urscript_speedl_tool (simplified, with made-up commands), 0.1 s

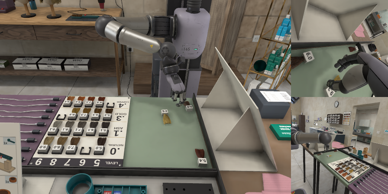R 133 501 686, -5 100 8, 45 9 -89, 31, tips 13 18 105, 20 61 105, 5 61 105, -8 34 55. Base. Camera 1433, 1 58 82, 100 -1 0

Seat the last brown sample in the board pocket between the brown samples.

speedl(in_tool([0.122, -0.020, 0.072, 0.04, 0.05, 0.59]), a=5)
rq_move(157)
set_thumb([0.000, 0.000, 0.000])
set_index([0.000, 0.000, 0.000])
set_middle([0.000, 0.000, 0.000])
set_ring([0.000, 0.000, 0.000])
set_base([0.000, 0.000, 0.00])
